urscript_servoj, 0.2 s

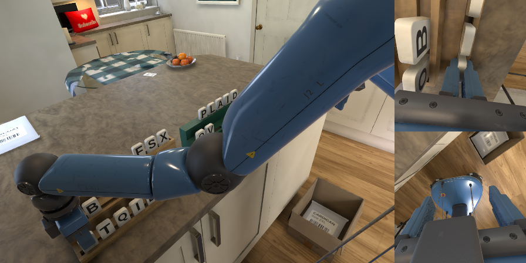R joints -15 5 111 0 -113 15, 446 -120 115, 4 1 -100, 0 -100 -1, 94. L joints 68 31 62 0 -93 48, 285 711 54, 0 0 -100, -90 -44 0, 11. Torso joints 838. Base. Camera -85 509 549, 79 -21 -57, -31 -95 -8
servoj([-0.2541, 0.0803, 1.9421, 0.0010, -1.9773, 0.2546]) # right
rq_move(0) # right
servoj([1.1787, 0.5392, 1.0773, -0.0007, -1.6193, 0.8429]) # left
rq_move(226) # left
set_torso([0.838])
set_base([0.000, 0.000, 0.0000])

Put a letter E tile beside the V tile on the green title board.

servoj([1.1784, 0.5366, 1.1250, -0.0009, -1.6643, 0.8432]) # left
rq_move(255) # left
set_base([0.000, 0.000, 0.0001])
